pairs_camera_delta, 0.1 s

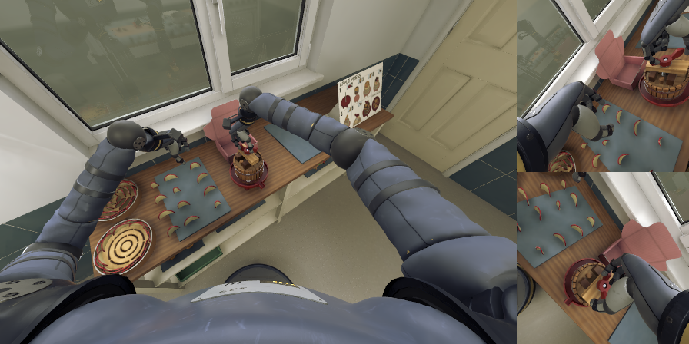R -56 -96 694, 26 71 65, -74 -28 61, 35, tips 15 11 124, 16 79 125, 6 43 74, -10 40 66, -21 39 59. L -264 -62 618, 13 56 82, -1 83 -56, 28, tips 15 -17 124, 15 -76 126, 6 -44 74, -10 -40 66, -21 -39 60. Base. Camera 753, 0 -57 -82

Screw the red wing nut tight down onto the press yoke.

R: position x=+9 y=-18 z=+13 rotation rx=+0.5 ry=+0.1 rz=+0.1 grip=+1 thumb thumb_x=+0 thumb_y=+0 thumb_z=+0 index index_x=+0 index_y=+4 index_z=+0 middle middle_x=+0 middle_y=+0 middle_z=-1 ring ring_x=+0 ring_y=+0 ring_z=+0 little little_x=+0 little_y=+0 little_z=+0 | L: position x=+1 y=+0 z=+0 grip=-1 thumb thumb_x=+0 thumb_y=+1 thumb_z=+0 index index_x=+0 index_y=+0 index_z=+0 middle middle_x=+0 middle_y=+0 middle_z=+0 ring ring_x=+0 ring_y=+0 ring_z=+0 little little_x=+0 little_y=+0 little_z=+0 | base forward=+0 left=+0 turn_left=+0.0
